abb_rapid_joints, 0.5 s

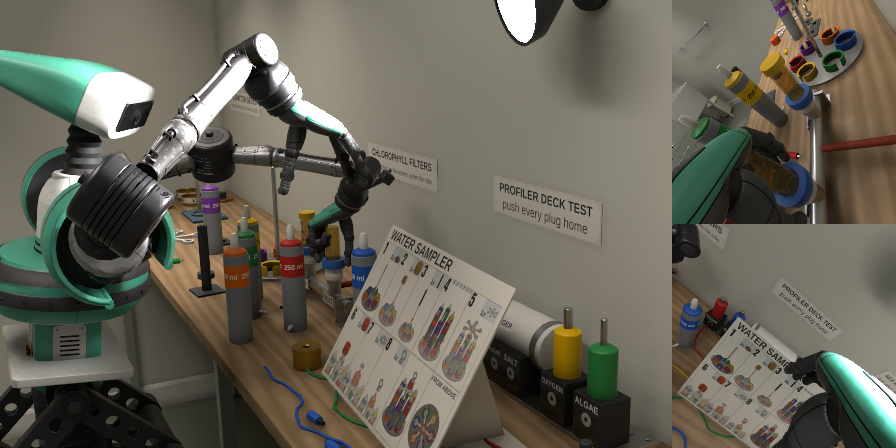R joints 33 110 19 124 111 -86 38, 355 -297 386, 0 0 -100, 100 0 0, 96, tips 15 -12 123, 21 106 124, 4 106 125, -13 107 122, -28 104 102. L joints 109 8 -112 54 98 -116 157, 559 136 131, 0 -1 -100, 46 -89 0, 58, tips 15 -10 124, 23 -84 125, 6 -83 126, -10 -40 66, -21 -39 60. Torso joints 250. Base. Camera -132 -1467 623, 39 89 -23, 91 -41 -4
T_ROB_R: MoveAbsJ [33.1,110.0,19.3,123.7,110.6,-85.5,38.1], vmax, fine, tool0;
T_ROB_R: g_MoveTo 96.0;
T_ROB_R: Set_thumb [14.9,-12.0,123.1];
T_ROB_R: Set_index [21.1,105.6,124.2];
T_ROB_R: Set_middle [3.9,106.3,125.3];
T_ROB_R: Set_ring [-12.5,106.7,121.6];
T_ROB_R: Set_little [-28.2,104.4,102.2];
T_ROB_L: MoveAbsJ [108.5,8.0,-112.0,53.8,98.5,-115.6,157.3], vmax, fine, tool0;
T_ROB_L: g_MoveTo 58.1;
T_ROB_L: Set_thumb [14.6,-10.2,124.5];
T_ROB_L: Set_index [23.4,-83.7,125.4];
T_ROB_L: Set_middle [6.0,-82.9,125.7];
T_ROB_L: Set_ring [-9.7,-40.4,66.1];
T_ROB_L: Set_little [-21.1,-38.9,59.7];
Set_torso [250.1];
Set_base [0.0,0.0,0.0];

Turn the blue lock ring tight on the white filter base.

T_ROB_R: MoveAbsJ [33.1,109.9,19.3,123.8,110.6,-85.6,38.1], vmax, fine, tool0;
T_ROB_L: MoveAbsJ [108.5,8.2,-111.9,54.0,98.4,-115.6,157.4], vmax, fine, tool0;
T_ROB_L: g_MoveTo 49.1;
T_ROB_L: Set_thumb [14.6,-15.2,124.5];
T_ROB_L: Set_index [23.4,-78.7,125.4];
T_ROB_L: Set_middle [6.0,-77.9,125.7];
T_ROB_L: Set_ring [-9.7,-40.5,66.2];
T_ROB_L: Set_little [-20.8,-38.8,59.7];
Set_base [0.0,-0.1,0.0];
